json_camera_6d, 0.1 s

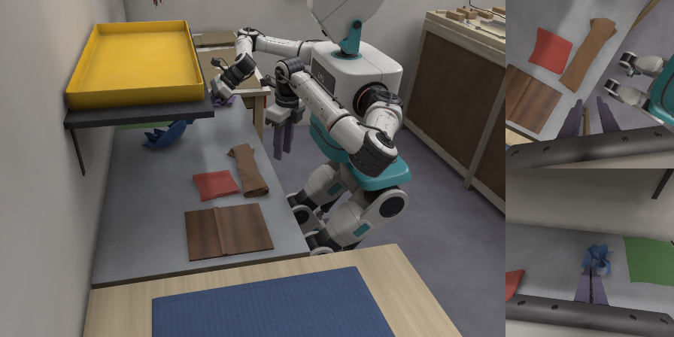R -213 -188 1414, -72 65 22, -21 -51 84, 3. L 87 -49 1168, -3 77 63, 62 -48 62, 34. Base. Camera 756, 1 -83 -56
{"right": {"position": [-0.213, -0.188, 1.414], "rotation": [-0.658, -0.561, -0.503, -0.207, -0.508, 0.836], "gripper": 0.003}, "left": {"position": [0.087, -0.049, 1.168], "rotation": [-0.785, -0.410, 0.464, 0.619, -0.484, 0.619], "gripper": 0.034}, "base": [0.000, 0.000, 0.000]}

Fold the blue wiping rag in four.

{"right": {"position": [-0.184, -0.222, 1.406], "rotation": [-0.678, -0.562, -0.474, -0.206, -0.474, 0.856], "gripper": 0.001}, "left": {"position": [0.087, -0.049, 1.168], "rotation": [-0.785, -0.410, 0.465, 0.619, -0.483, 0.620], "gripper": 0.034}, "base": [0.000, 0.000, 0.000]}
